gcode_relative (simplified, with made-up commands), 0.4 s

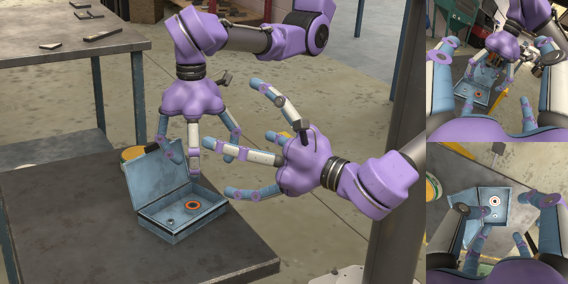R 635 -214 146, -1 2 -100, 67 74 1, 87, tips 0 -32 179, 73 0 179, 0 75 179, -32 0 179. L 620 -87 225, 11 -99 2, -31 -1 95, 195, tips 0 110 179, 110 0 179, 0 -110 178, -110 0 179. Camera 1312 507 683, -64 -62 -45, -70 71 1

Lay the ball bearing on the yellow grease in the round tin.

T1 G91 G1 X-0.2 Y-1.4 Z-32.7 A-0.4 B-0.1 C0.0 S70.1
T1 M100 (index) -14.8 0.0 0.0
T1 M100 (middle) 0.0 -14.8 0.2
